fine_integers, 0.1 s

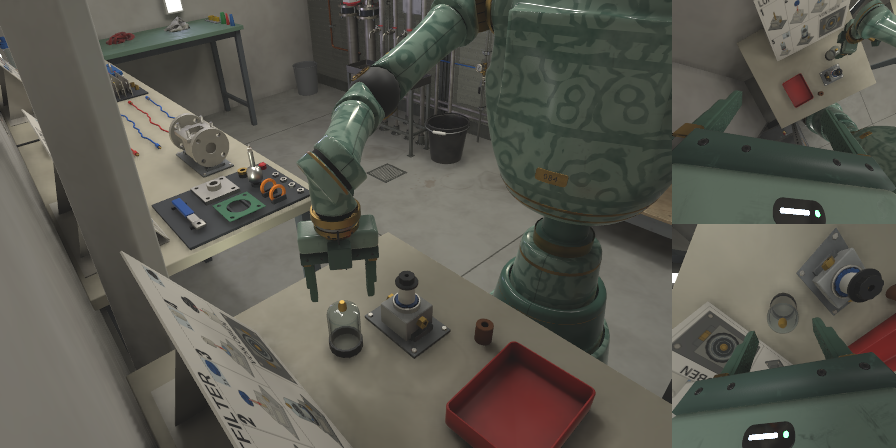R 588 -118 127, 0 -1 -100, -76 65 -1, 76. L 534 234 582, 32 -20 -93, -72 -69 -10, 110. Base. Camera 942 282 612, -55 -62 -56, -71 70 -8
58802,-11821,12671,13075,-28513,174,7617,53425,23431,58175,27765,-12191,5911,11000,0,0,0

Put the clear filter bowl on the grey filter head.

58853,-11891,11914,14306,-27916,173,7618,53421,23431,58179,27766,-12191,5912,11000,5,2,3
